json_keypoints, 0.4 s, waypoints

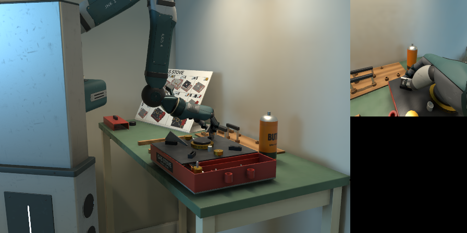R 294 -401 108, 63 -25 -73, -21 -97 15, 0, tips 13 38 124, 20 52 126, 3 54 126. Base. Camera -909 -541 383, 96 21 -19, 21 -98 -1
{"arm": {"points": [217.9, -370.4, 195.7, 295.9, -390.9, 106.2, 291.7, -410.2, 109.3], "thumb": [12.9, 38.5, 124.2], "index": [20.1, 51.8, 125.5], "middle": [3.5, 53.8, 125.7]}, "base": [0.0, 0.0, 0.000]}

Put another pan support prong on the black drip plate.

{"arm": {"points": [218.1, -370.2, 193.6, 295.9, -390.7, 104.0, 291.7, -410.0, 106.9], "thumb": [12.9, 61.1, 114.9], "index": [19.9, 39.8, 121.0], "middle": [4.3, 45.4, 121.5]}, "base": [0.0, 0.0, -0.001]}
